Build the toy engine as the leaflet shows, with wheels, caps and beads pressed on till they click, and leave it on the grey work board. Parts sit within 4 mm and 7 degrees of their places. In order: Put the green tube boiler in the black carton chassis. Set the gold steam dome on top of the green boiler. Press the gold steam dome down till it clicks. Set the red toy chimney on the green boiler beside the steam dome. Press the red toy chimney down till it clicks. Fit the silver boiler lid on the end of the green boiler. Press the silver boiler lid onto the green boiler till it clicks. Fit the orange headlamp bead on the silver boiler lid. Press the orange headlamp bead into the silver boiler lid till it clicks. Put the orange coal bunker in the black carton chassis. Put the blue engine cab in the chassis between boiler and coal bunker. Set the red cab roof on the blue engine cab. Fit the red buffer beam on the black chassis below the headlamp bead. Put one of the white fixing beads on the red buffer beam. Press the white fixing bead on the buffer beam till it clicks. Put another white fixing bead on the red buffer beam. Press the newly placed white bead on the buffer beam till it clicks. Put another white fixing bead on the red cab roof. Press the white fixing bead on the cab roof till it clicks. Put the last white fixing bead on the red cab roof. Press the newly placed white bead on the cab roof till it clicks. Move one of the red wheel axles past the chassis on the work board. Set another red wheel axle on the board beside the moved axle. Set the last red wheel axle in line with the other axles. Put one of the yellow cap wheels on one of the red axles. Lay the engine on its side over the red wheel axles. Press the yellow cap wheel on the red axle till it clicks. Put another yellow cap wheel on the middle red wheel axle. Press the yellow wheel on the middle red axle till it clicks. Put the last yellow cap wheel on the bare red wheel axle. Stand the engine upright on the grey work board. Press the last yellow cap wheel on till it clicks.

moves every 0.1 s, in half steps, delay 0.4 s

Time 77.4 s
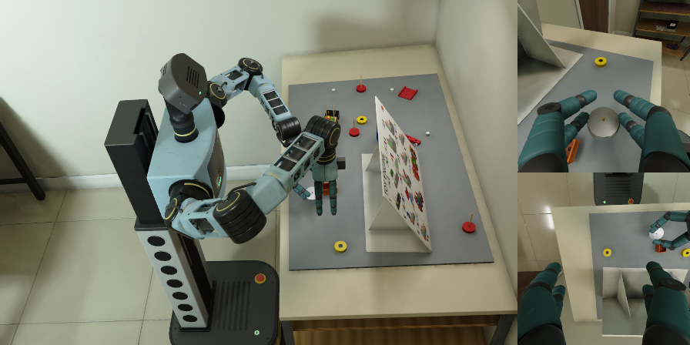C546 R509781498500600500506500600112t519434631i519566631m481566631r481434631e459729441 L501832546526562426405503470021t519521629i519483628m481471631r481529631e451791654

L530496620571526506500
L530504617573526502500r500487497
L529512614573526500500
L527522610574526498500
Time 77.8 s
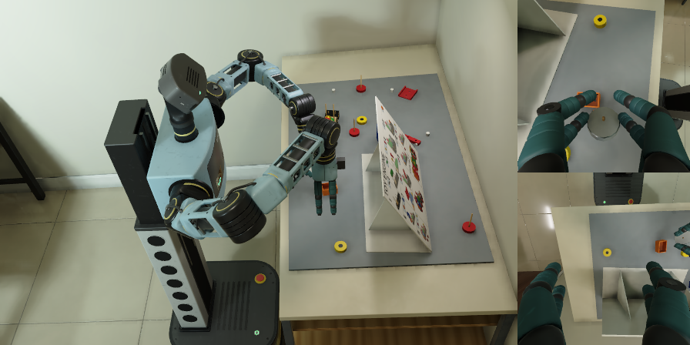C546 R509781498500600500506500600112t519434631i519566631m481566631r481434631e459729441 L505829566511587452401505487022t519521629i519483628m481471631r481529631e455784655

L524532601570526497500
L520542583562524497500
L515546564554520495500
L507542540540514497500
